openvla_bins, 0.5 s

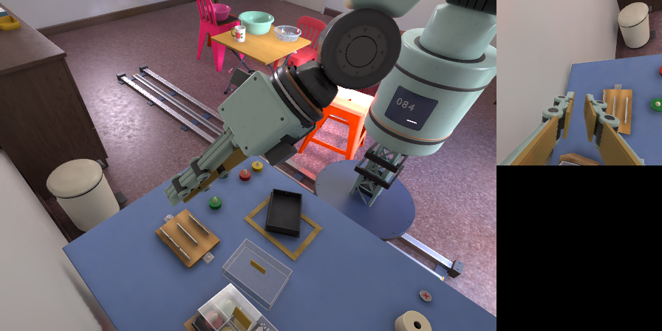R -112 43 480, -72 55 43, 49 -5 87, 20. Camera 588, 6 -69 -72

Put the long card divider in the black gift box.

108 138 135 194 140 140 29
